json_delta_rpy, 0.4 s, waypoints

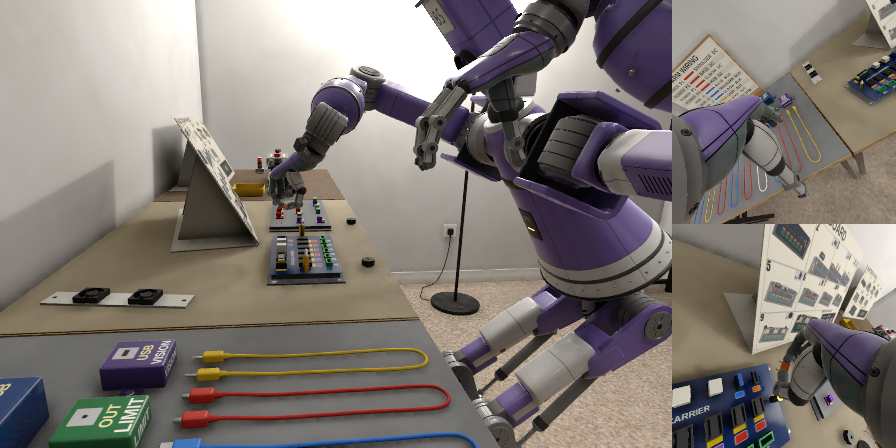R 566 -117 83, 0 0 -100, 73 -69 0, 5, tips 18 32 106, 18 60 108, 6 44 67, -10 41 60. L 348 367 259, 0 0 -100, -100 0 0, 96, tips 15 12 123, 21 -106 124, 4 -106 125, -13 -107 122. Base. Camera 567 865 317, -11 -96 -26, -99 11 1

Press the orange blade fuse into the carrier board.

{"right": {"position": {"x": -18.5, "y": 22.0, "z": 7.0}, "rotation": {"roll": 0.2, "pitch": -0.3, "yaw": 26.0}, "grip": 0.03, "thumb": {"thumb_x": -0.2, "thumb_y": 2.0, "thumb_z": -1.3}, "index": {"index_x": 0.2, "index_y": -2.1, "index_z": -1.3}, "middle": {"middle_x": 0.0, "middle_y": 0.0, "middle_z": 0.1}, "ring": {"ring_x": 0.0, "ring_y": 0.0, "ring_z": 0.1}}, "left": {"position": {"x": 0.2, "y": -0.2, "z": 0.1}, "thumb": {"thumb_x": 0.0, "thumb_y": -0.3, "thumb_z": 0.1}, "middle": {"middle_x": 0.0, "middle_y": -0.1, "middle_z": 0.0}}, "base": {"forward": 0.0, "left": -0.2, "turn_left": 0.0}}
